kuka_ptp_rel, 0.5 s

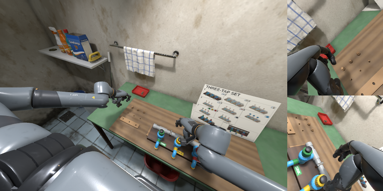R joints 42 59 -70 140 24 -69 62, 424 -27 202, 1 1 -100, 85 52 1, 70, tips 17 4 123, 27 90 125, 6 90 125, -13 40 66. L joints -41 97 9 128 47 -28 46, 456 387 182, 1 0 -100, -99 16 -1, 22, tips 17 -19 107, 26 -73 109, 6 -44 74, -13 -40 66. Torso joints 744. Base. Camera 122 39 703, 63 35 -69, 48 -88 0

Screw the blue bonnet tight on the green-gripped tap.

R: PTP_REL {A1 -20.06, A2 12.53, A3 22.38, A4 3.32, A5 6.77, A6 5.89, A7 -9.78}
R: GRIP(70.0)
L: PTP_REL {A1 -0.16, A2 -0.11, A3 0.29, A4 0.22, A5 -0.13, A6 -0.27, A7 0.08}
L: GRIP(22.1)
